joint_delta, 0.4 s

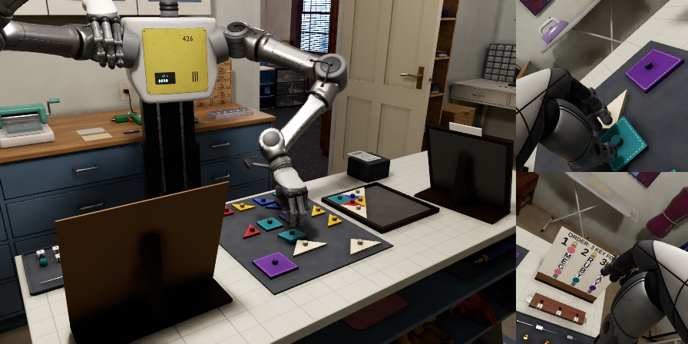R joints 73 72 -29 115 -102 102 -126, 531 -240 1318, 0 0 -100, 100 0 0, 104, tips 9 -10 133, 25 112 135, 7 113 135, -11 113 131. L joints 66 48 -106 103 10 -61 113, 665 176 877, 16 5 -99, -99 -5 -16, 23, tips 15 -31 134, 25 -70 135, 7 -71 135, -11 -44 71. Torso joints 825. Base. Camera 1603 -327 1423, -86 37 -35, 39 92 0

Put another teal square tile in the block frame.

L486480490460484520514489t501492500i500504500m500507500r500500500
